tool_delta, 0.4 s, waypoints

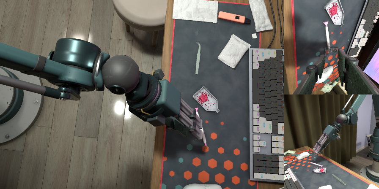R 135 807 59, 60 73 -33, 79 -60 11, 36. Camera 914, 0 98 19, 100 0 0

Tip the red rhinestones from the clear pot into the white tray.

R450469497492463450499
